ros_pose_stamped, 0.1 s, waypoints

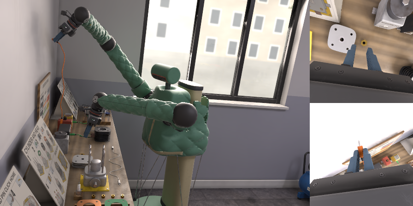R 819 16 623, 59 -33 -73, -49 -87 0, 11. L 672 271 142, 31 -7 -95, -21 -98 0, 28. Camera 1011 1782 715, -43 -88 -23, -90 41 12
right_pose: {position: {x: 0.8192, y: 0.0160, z: 0.6229}, orientation: {x: 0.901, y: -0.235, z: 0.354, w: 0.091}}
right_gripper: {position: 0.0114}
left_pose: {position: {x: 0.6716, y: 0.2708, z: 0.1416}, orientation: {x: 0.982, y: -0.104, z: 0.159, w: 0.017}}
left_gripper: {position: 0.0283}

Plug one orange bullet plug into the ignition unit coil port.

right_pose: {position: {x: 0.7993, y: 0.0308, z: 0.6229}, orientation: {x: 0.901, y: -0.236, z: 0.354, w: 0.090}}
right_gripper: {position: 0.0003}
left_pose: {position: {x: 0.6715, y: 0.2702, z: 0.1418}, orientation: {x: 0.981, y: -0.103, z: 0.161, w: 0.015}}
